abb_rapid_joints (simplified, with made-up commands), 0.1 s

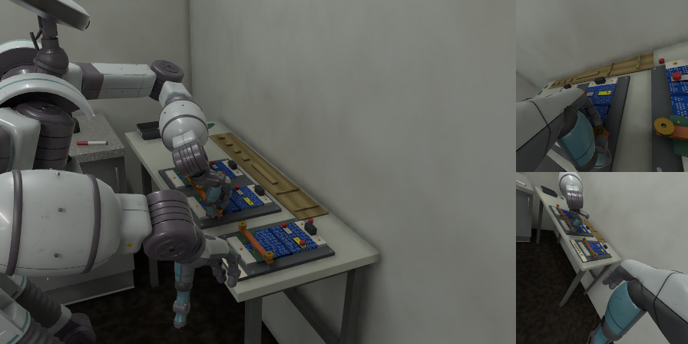R joints 97 132 -86 134 120 -46 -47, 297 -532 195, 0 0 -100, 83 56 0, 119, tips 21 -14 152, 30 130 154, 6 130 155. L joints 105 29 -108 126 47 -107 141, 545 44 22, 0 0 -100, -76 -65 0, 8, tips 24 -38 134, 26 -78 136, 9 -55 93. Torso joints 462. Base. Camera 41 -1286 824, 39 82 -42, 91 -42 2
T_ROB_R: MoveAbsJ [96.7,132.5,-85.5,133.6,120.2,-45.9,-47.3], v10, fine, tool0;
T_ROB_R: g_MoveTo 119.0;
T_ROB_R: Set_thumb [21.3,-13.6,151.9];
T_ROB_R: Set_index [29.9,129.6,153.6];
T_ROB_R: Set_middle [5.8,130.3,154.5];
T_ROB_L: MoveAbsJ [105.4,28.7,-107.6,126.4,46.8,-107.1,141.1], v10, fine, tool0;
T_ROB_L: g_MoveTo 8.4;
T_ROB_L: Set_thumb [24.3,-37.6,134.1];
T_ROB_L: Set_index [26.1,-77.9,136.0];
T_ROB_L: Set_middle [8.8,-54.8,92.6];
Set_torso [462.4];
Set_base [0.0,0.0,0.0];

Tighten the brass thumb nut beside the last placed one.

T_ROB_R: Set_thumb [21.2,-13.5,151.9];
T_ROB_R: Set_index [30.0,129.5,153.6];
T_ROB_R: Set_middle [5.7,130.2,154.5];
T_ROB_L: g_MoveTo 0.0;
T_ROB_L: Set_thumb [25.8,-47.9,127.8];
T_ROB_L: Set_index [28.6,-67.6,128.8];
T_ROB_L: Set_middle [8.8,-53.8,88.6];
Set_base [0.1,0.0,0.0];
